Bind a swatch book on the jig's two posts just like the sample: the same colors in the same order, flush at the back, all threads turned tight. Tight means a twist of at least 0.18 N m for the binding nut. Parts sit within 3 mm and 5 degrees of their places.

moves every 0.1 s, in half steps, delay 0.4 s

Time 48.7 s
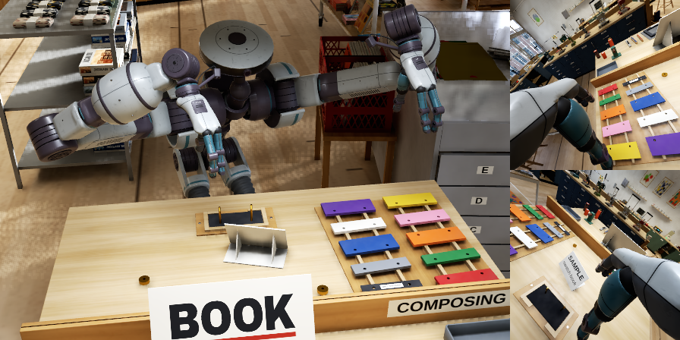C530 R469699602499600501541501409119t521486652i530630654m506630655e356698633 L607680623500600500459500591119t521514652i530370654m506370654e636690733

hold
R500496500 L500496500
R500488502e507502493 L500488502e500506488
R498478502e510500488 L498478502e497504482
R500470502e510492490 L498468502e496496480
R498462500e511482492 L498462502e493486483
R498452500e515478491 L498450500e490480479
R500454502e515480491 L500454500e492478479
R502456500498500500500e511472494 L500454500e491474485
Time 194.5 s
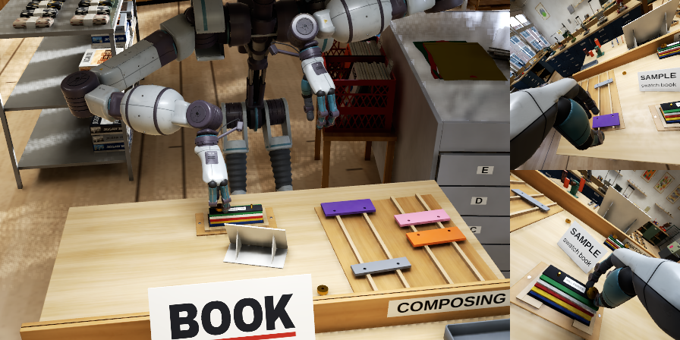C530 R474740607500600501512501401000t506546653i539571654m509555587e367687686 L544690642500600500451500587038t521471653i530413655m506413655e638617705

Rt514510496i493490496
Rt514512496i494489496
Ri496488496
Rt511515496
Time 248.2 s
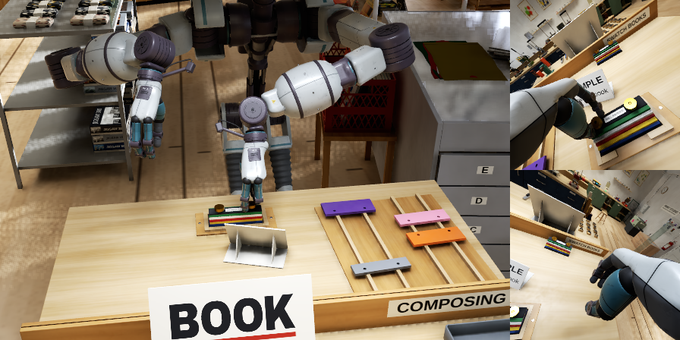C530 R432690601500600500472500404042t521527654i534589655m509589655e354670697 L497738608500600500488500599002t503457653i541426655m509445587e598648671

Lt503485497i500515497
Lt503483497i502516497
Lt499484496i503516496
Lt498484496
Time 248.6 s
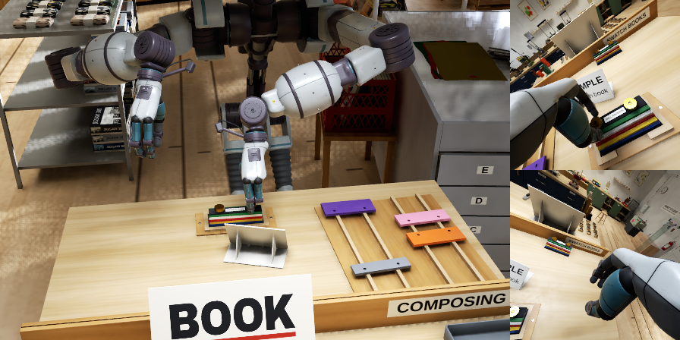C530 R432690601500600500472500404042t521527654i534589655m509589655e354670697 L497738608500600500488500599015t520466653i525417655m509445587e598648671

Lt497483496i504516495
Lt497482496i505516495
Lt497481496i506517495
Lt498480496i504518495
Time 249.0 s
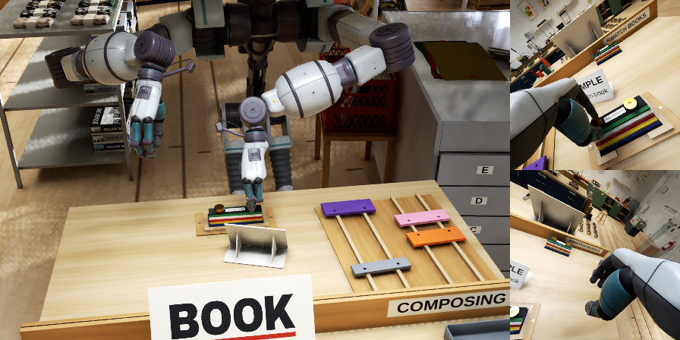C530 R432690601500600500472500404042t521527654i534589655m509589655e354670697 L497738608500600500488500599009t522463653i524421655m509445587e598648671

Lt500480497i502518495
Lt502481497i500518495
Lt504482497
Lt496499500i503501500
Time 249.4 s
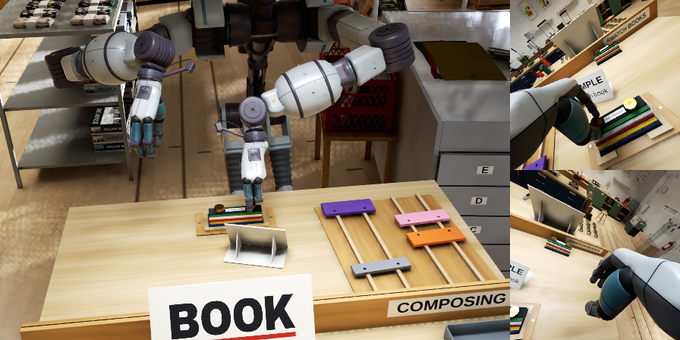C530 R432690601500600500472500404042t521527654i534589655m509589655e354670697 L497738608500600500488500599007t515461653i530422655m509445587e598648671

Lt495502500i504498500
Lt498503500i503497500
Lt504506500i497494500
Lt511509500i489492500
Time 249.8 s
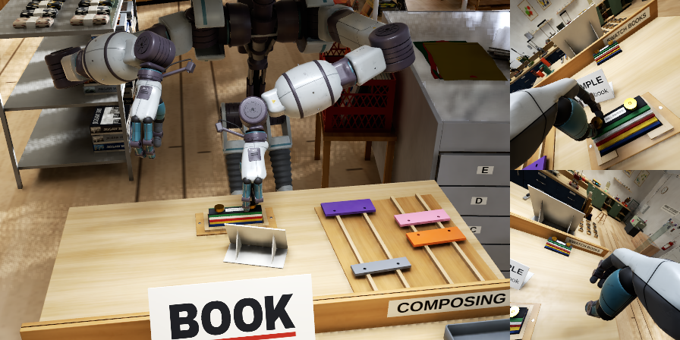C530 R432690601500600500472500404042t521527654i534589655m509589655e354670697 L497738608500600500488500599000t507455653i538428655m509445587e598648671

Lt516509500i484492500
Lt514505500i487496500
Lt509496499i494504499
Lt504487497i499513497
